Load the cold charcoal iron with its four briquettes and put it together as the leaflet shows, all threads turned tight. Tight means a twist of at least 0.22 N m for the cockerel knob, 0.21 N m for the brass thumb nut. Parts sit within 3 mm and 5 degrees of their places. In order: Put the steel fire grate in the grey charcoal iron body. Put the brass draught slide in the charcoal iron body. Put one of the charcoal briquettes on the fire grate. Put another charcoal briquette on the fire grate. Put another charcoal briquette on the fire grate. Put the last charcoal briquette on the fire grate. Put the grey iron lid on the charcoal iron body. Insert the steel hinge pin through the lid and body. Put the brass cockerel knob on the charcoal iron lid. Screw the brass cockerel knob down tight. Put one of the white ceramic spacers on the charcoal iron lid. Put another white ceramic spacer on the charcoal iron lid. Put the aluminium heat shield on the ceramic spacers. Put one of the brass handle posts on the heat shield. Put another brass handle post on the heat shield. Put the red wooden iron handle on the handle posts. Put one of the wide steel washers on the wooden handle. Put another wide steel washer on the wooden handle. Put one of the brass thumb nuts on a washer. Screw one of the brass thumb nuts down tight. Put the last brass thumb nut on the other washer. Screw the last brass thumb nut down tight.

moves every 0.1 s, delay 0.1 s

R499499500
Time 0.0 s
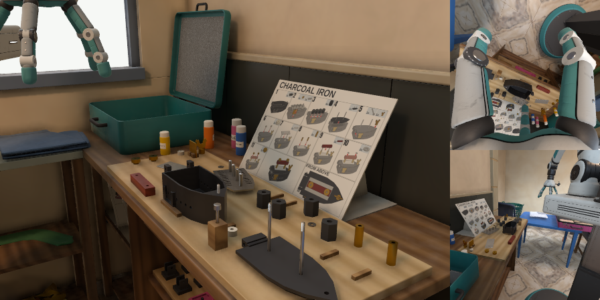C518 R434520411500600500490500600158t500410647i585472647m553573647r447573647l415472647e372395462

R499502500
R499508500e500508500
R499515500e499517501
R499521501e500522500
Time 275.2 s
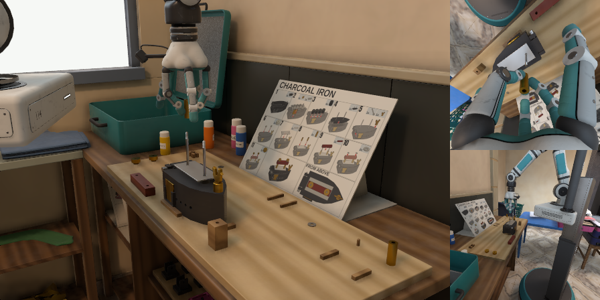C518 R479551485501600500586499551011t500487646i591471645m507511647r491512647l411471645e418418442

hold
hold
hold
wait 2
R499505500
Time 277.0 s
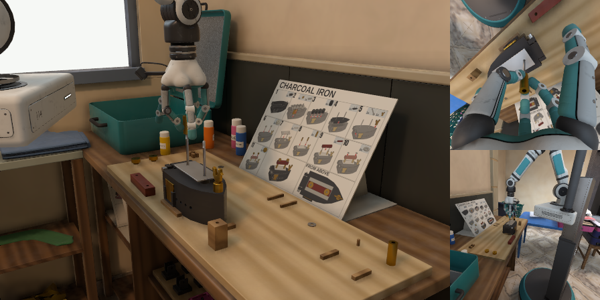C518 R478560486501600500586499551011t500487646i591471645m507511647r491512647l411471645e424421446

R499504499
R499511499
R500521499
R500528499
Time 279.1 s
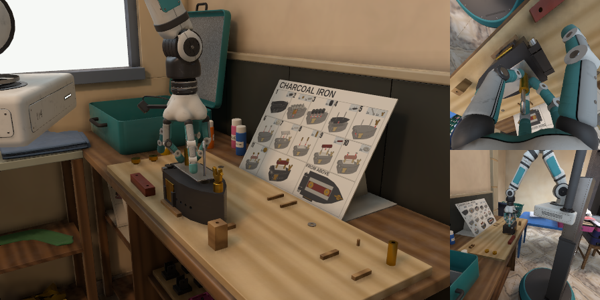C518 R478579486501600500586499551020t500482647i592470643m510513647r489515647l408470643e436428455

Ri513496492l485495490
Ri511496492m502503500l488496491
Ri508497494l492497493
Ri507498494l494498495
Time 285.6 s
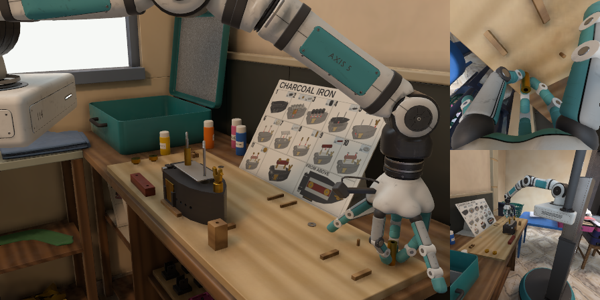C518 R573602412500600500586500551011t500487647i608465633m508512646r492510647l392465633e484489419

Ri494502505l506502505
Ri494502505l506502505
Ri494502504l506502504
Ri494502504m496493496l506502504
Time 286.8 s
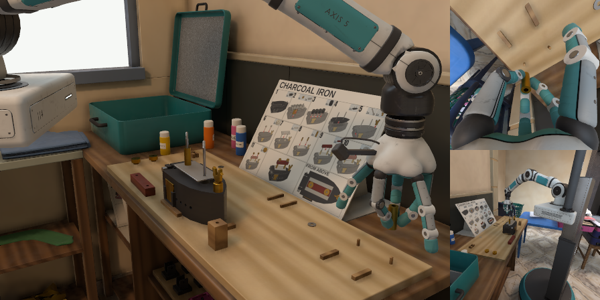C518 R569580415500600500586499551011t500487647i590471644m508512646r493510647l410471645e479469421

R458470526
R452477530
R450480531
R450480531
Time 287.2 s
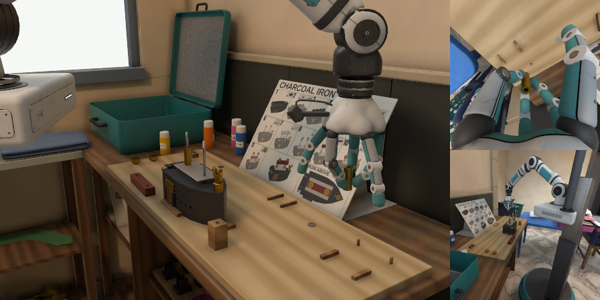C518 R549569427501600500586499551011t500487647i589471645m508512646r493510647l410471645e466447427

R451480531
R451480531500500501500
R451481531
R451481531
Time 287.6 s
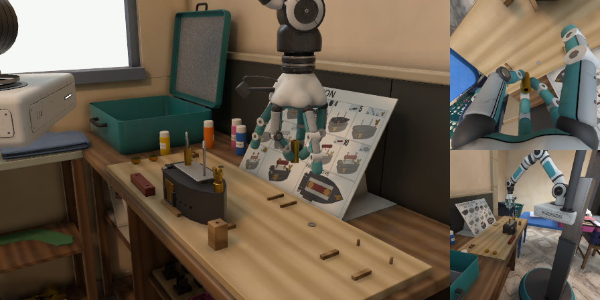C518 R528561441501600500586500551011t500487647i589471645m508512646r493510647l410471645e450432433

R451481531
R450481531
R450483531
R451485530
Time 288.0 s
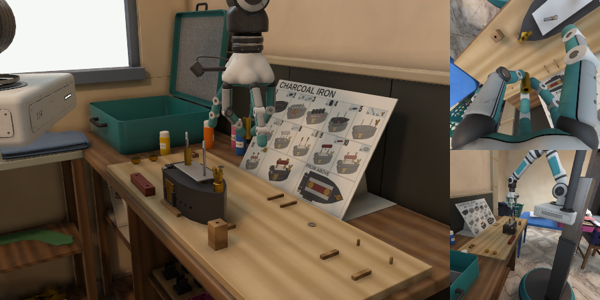C518 R506553455501600500586500551011t500487647i589471645m508512646r493510647l410471645e432422436

R453488529
R463494523
R477502514m497492496r504495497l501501500
R488505507
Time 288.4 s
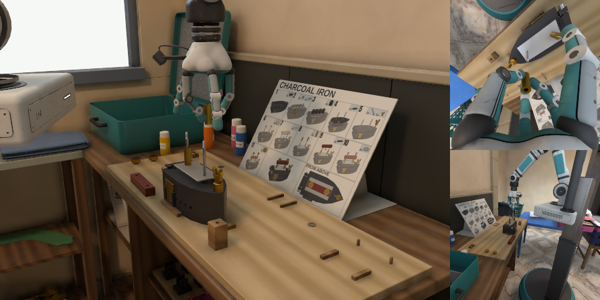C518 R490551465501600500586500551011t500487647i589471645m508511646r493510647l410471645e421418437

hold
hold
hold
hold
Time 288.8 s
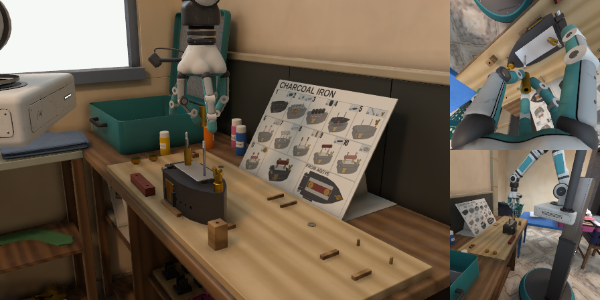C518 R489552466500600500586500551011t500487647i589471645m509511647r493510647l411471645e422418437

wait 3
R499506498
R500512498501500500500
R500515498502500500500
R500514498m495492495
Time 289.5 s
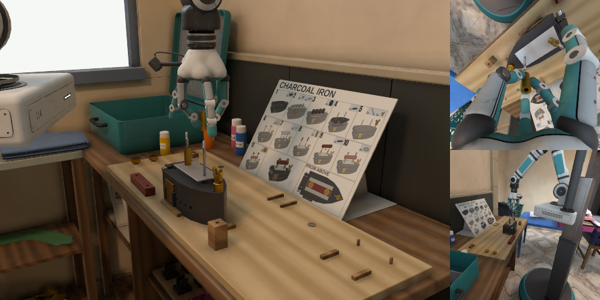C518 R489555466500600501586500551011t500487647i589471645m509511647r493510647l411471645e424419438

R499511498
R499508498
hold
hold
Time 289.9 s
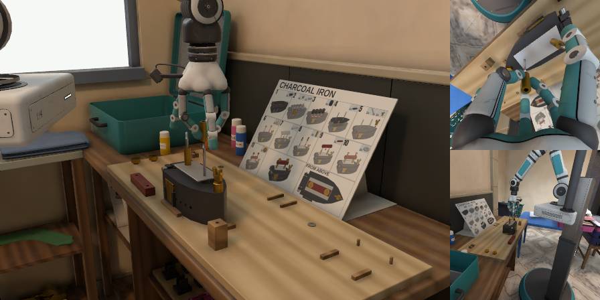C518 R489560466500600502586500551011t500487647i589471645m508511646r493510647l411471645e428421439

hold
hold
R500505499
R500512499
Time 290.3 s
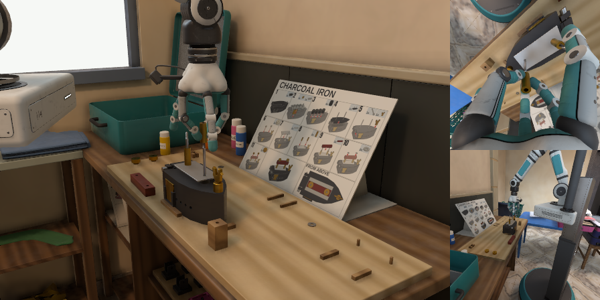C518 R489561466500600502586499551011t500487647i589471645m508511646r493510647l411471645e429421439

R499520499
R499527499
R499530499
R499528499
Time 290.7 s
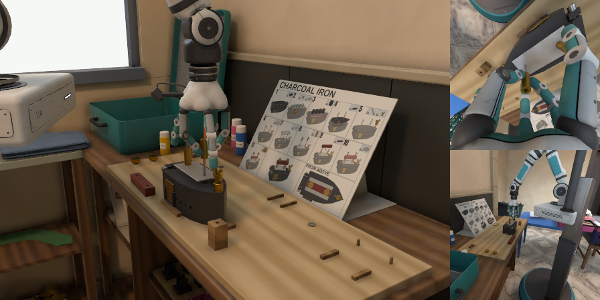C518 R489573466499600502586500551011t500487646i589471645m508511646r493510647l411471645e437425443

R499520499
R499511499
R499504499
R499501499
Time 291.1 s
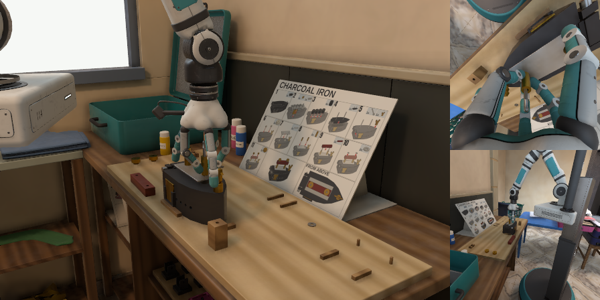C518 R489579466500600502586500551011t500487646i589471645m508511646r493510647l411471645e442428445

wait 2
Rt500507496m497494496r502496498
Rt500502499m499498499r501499499
Rt500499500m500501500r500501500
hold
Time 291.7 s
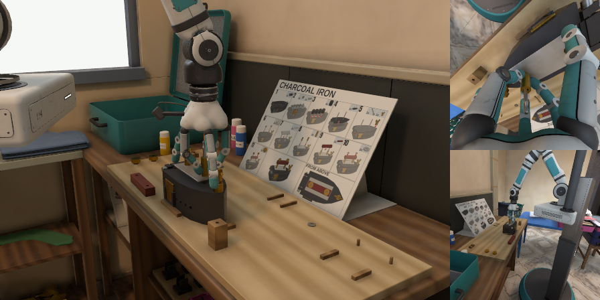C518 R489579466500600502586499551012t500486647i589471645m509512647r492511647l411471645e442429445

Rt500499500m501501500r500501500
Rr499501500
Rt500497500m502502500r498502500
Rt500494500i508498496m504505500r495506500l492497496
Rt500493500i513496493m504505500r495506500l484495491
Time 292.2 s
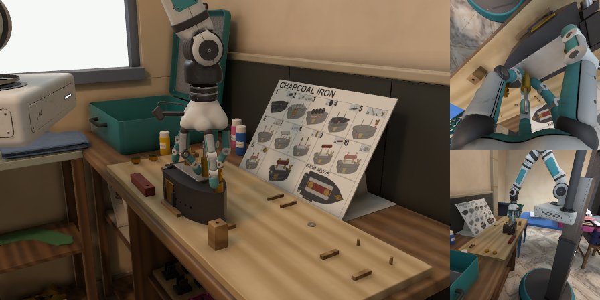C518 R490579466500600502586499551017t500483647i590471645m510514647r491513647l411471645e442429445

Ri513496492l484495491
Ri513496491l486495490
Ri511496492l491497492
Ri508497493
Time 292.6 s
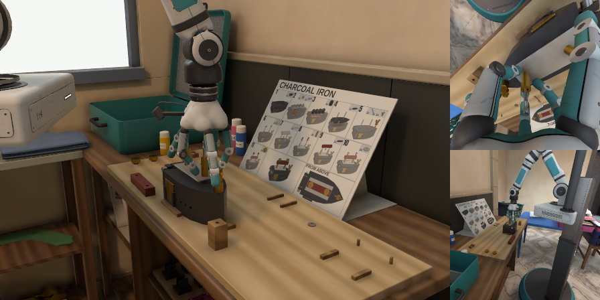C518 R490579466500600502586499551030t500477647i608465634m514518647r487518647l391465633e442429445

Ri505498496l496499497
R499498499
Rl499499499
R499499499
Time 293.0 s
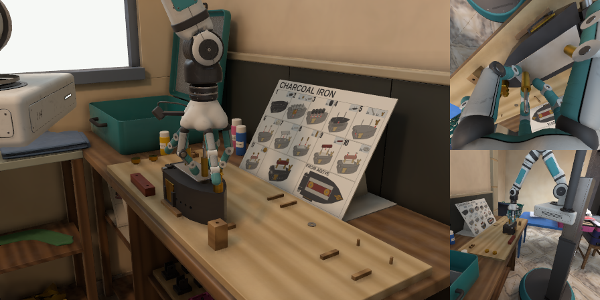C518 R489579466500600502586499551030t500477647i613463629m514518647r487518647l388463630e442428445

hold
hold
R499490499t500499500m500501500r499501500
R499478499t500496500m502504500r497504500
R499461499t500493500m504506500r496506500
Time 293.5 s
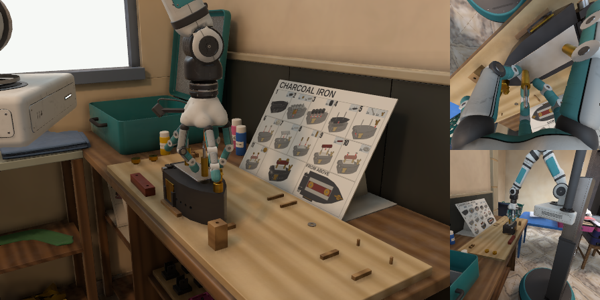C518 R489575466500600502586499551032t500476647i613463629m514520647r486519647l388463629e438426444

R497449501
R485453512
R471465525m501501500
R461481536
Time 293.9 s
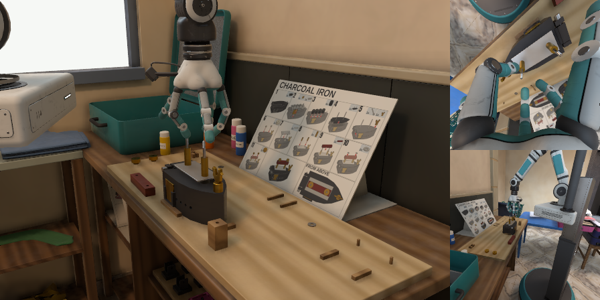C518 R485557470500600502586499551044t500470647i613463629m517524647r483524647l388463629e425420439

R455493542500501501500
R452500543
R452502543500501500500
R452505543
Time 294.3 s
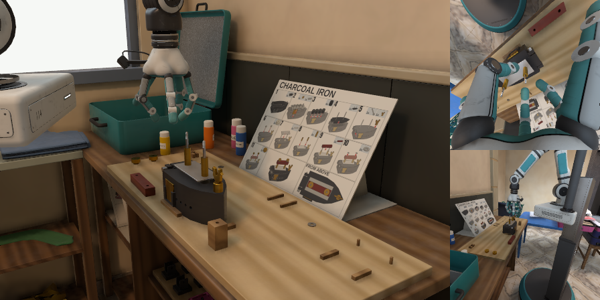C518 R466554488500600501587499550044t500470647i613463629m517524647r482524647l388463629e414417441

R454511542500501501500
R466531531
R479550519
R489559510
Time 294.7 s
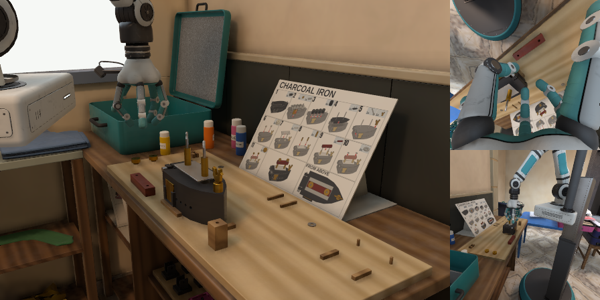C518 R448567505500600499587500549044t500470647i613463629m517524647r482524647l388463629e416421456

R494557504501501500500
R497544500
R498527499
R499512499
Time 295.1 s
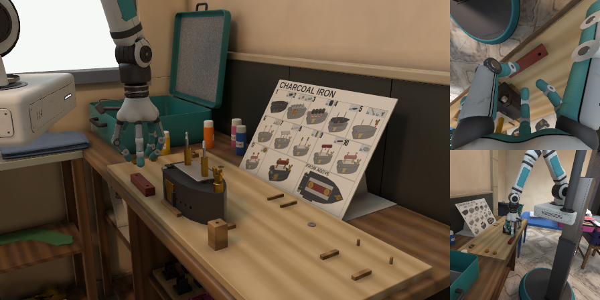C518 R447586506500600500588500548044t500470647i613463629m517524647r482524647l388463629e424431470

hold
hold
R500500498
hold
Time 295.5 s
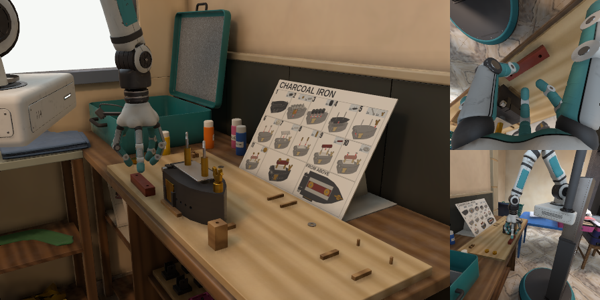C518 R447587506500600500588500548044t500470647i613463629m517524647r482524647l388463629e425431471

R499500499
hold
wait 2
R500509499
R499519499
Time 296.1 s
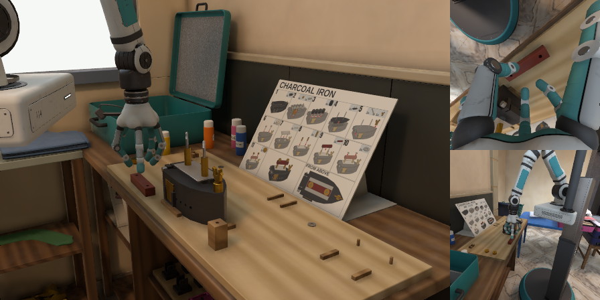C518 R447588506500600500588500548044t500470647i613463629m517524647r482524647l388463629e426432472

R499526500
R500528500
R500523499
R499514499
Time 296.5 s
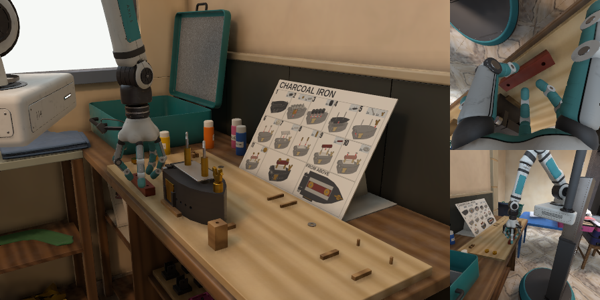C518 R447600506500600500588500548044t500470647i613463629m517524647r482524647l388463629e431441480

R499506499
hold
hold
hold
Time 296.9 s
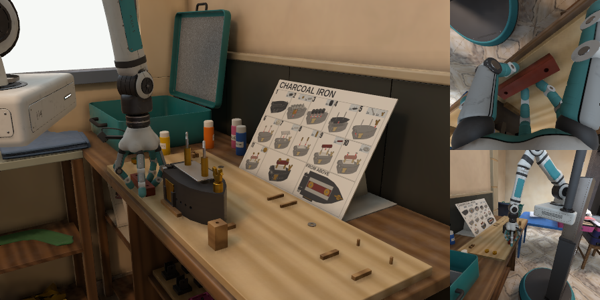C518 R447603506500600500588500548044t500470647i613463629m517524647r482524647l388463629e431442481

Rt500505500m498497500r503496500
Rt500506500m497496500r504495500
Rt500506500m497496500r504495500
Rt500506500m497496500r504495500
Rt500506500m497496500r504495500
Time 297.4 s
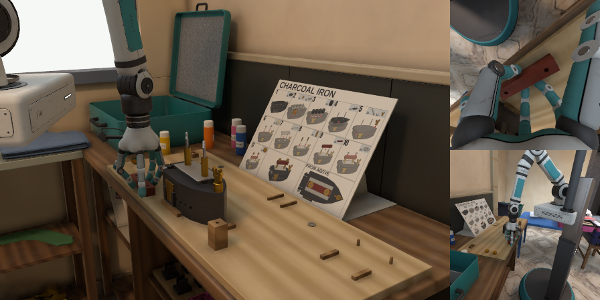C518 R447603506500600500588500548033t500476647i613463629m515521647r486520647l388463629e431442481

Rt500506500m497495500r504494500
Rt500501499m497495500r501498499
Rt500505497m498498498r502495497
Rt500509495i498501502m497496496r504493495l503501503
